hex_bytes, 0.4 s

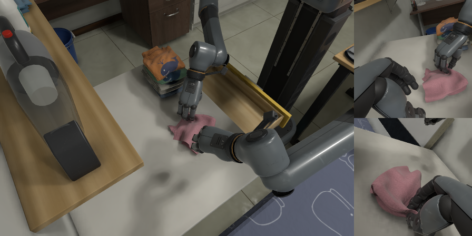R 55 736 533, -2 100 -8, -38 -8 -92, 0, tips 18 45 120, 25 60 124, 6 61 124, -13 57 121. L 106 605 338, 13 95 29, 91 0 -41, 36, tips 17 -20 124, 26 -73 125, 6 -73 124, -15 -73 121. Base. Camera 1496, 0 82 57, 100 0 0

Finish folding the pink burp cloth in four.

80180C78B800800800FFF8098197FC7FF7EC7FA8008008008037E97FF800800800800800800A06800800800800800800800800800800800800800800800
